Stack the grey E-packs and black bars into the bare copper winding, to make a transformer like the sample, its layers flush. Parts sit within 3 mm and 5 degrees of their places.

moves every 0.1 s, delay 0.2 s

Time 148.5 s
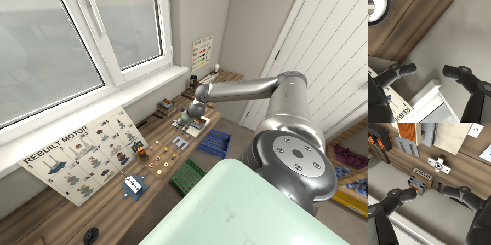C546 R501635391480577561465552422040t500471629i523602629m500528631r477601631e588557348 L347609244441577526419443486039t500529629i523398630m500473631r477397629e377546154 E458546

R460508493505473485500t500488512m500507511
R462509495506473486500t500488508m500511508
R463510498506473487500t500489504m500512504e470499510
R464510501506472487500t500489501m500513502e472497509
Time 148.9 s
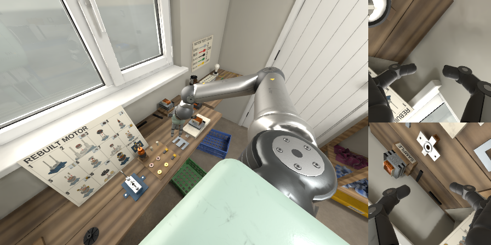C546 R484638387474578557510560421066t500457641i523602629m500541642r477601631e574557355 L347609244441577526419443486039t500529629i523398630m500473631r477397629e377546154 E458546

R465510504507472486500t500489500m500512500
R466511507509472486500t500489499m500511500
R466511509509473486500t500491500m500509500
R468511512509474485500
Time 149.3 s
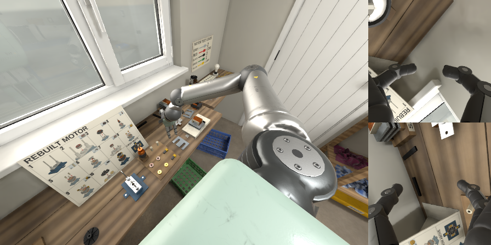C546 R468643388468579552552561440095t500443645i523602629m500555647r477601631e561557360 L347609244441577526419443486039t500529629i523398630m500473631r477397629e377546154 E458546

R469511514510475484500
R471511516510475484500t500499500
R472511519511475483500
R473511522511476482500e456497498
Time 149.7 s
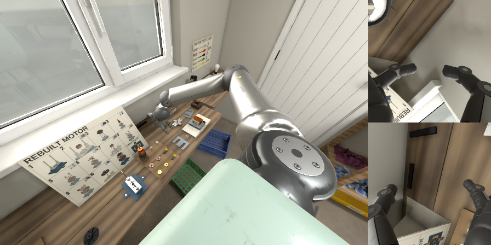C546 R453648393466579550583551476112t500435645i523602629m500564647r477601631e547558362 L347609244441577526419443486039t500529629i523398630m500473631r477397629e378546154 E458546

R474512523511477481500e452497495
R475512525511477480500
R476512527510478480500
R478512527509480480500
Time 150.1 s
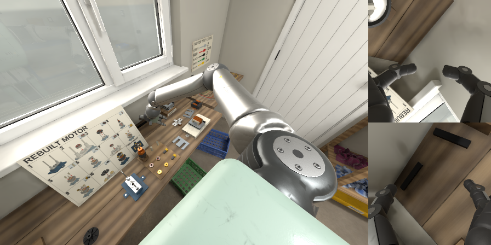C546 R440654403469580551595527516112t500435645i523602629m500564647r477601631e528556361 L347609244441577526419443486039t500529629i523398630m500473631r477397629e378546154 E458546

R481511525508482481500e455517483
R487512519506486486500e466521485
R493512512504491492500
R498506505502496497500
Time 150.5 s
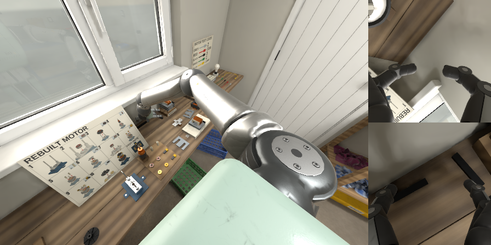C546 R430659415477581554588494547112t500435645i523602629m500564647r477601631e508560355 L347609244441577526419443486039t500529629i523398630m500473631r477397629e378546154 E458546

hold
hold
hold
R501501500
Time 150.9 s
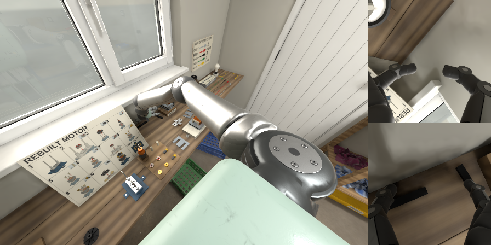C546 R428663418479581555583486554112t500435645i523602629m500564647r477601631e503564352 L347609244441577526419443486039t500529629i523398630m500473631r477397629e378546154 E458546

R501505498501499500500
R500509495501498499500
R500509496
R502508498
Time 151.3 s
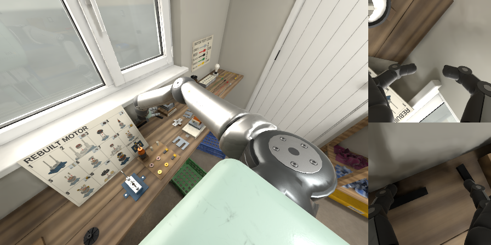C546 R428664418478581555583485554112t500435645i523602629m500564647r477601631e502565352 L347609244442577526419443486039t500529629i523398630m500473631r477397629e378546154 E458546

R508505498
R514502496
R522501493
R528501490500499500500
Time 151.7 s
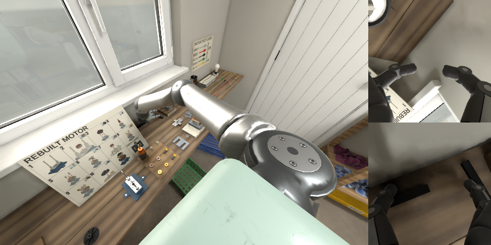C546 R428667417478581555582485555112t500434645i523602629m500564647r477601631e503566352 L347609244442577526419443486039t500529629i523398630m500473631r477397629e378546154 E458546

R532500489
R533500489
R531500489t500501500
R530501489
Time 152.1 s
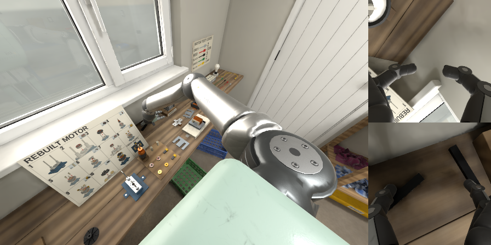C546 R439667413477580555582485555113t500434645i523602629m500564647r477601631e514562357 L347609244442577526419443486039t500529629i523398630m500473631r477397629e378546154 E458546

R527501490
R523501492
R514500496
Rt500501500
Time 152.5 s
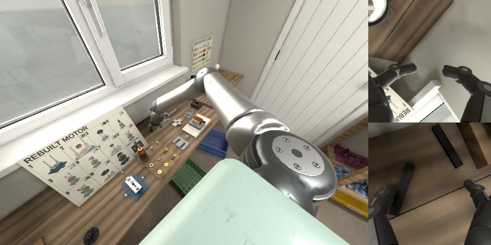C546 R451668409477580555582486555113t500434645i523602629m500564647r477601631e525559361 L347609244441577526419443486039t500529629i523398630m500473631r477397629e378546154 E458546

hold
hold
R500489500t500504500m500497500e503499501
R499479500500501500500t500507500m500493500e507497501
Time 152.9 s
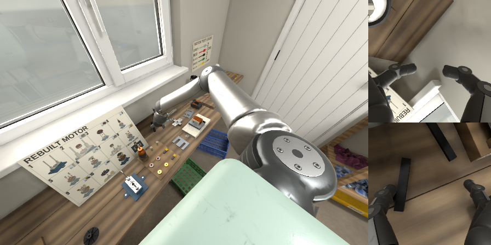C546 R454668407477581555582486555113t500434645i523602629m500564647r477601631e528558361 L347609244441577526419443486039t500529629i523398630m500473631r477397629e378546154 E458546

R498478500498506503500t500510500m500490500e505497501
R499483499495512506500t500510500m500489500e502499500
R498487498492518509500t500508500m500489500
R498490497490523512500t500506500m500489499
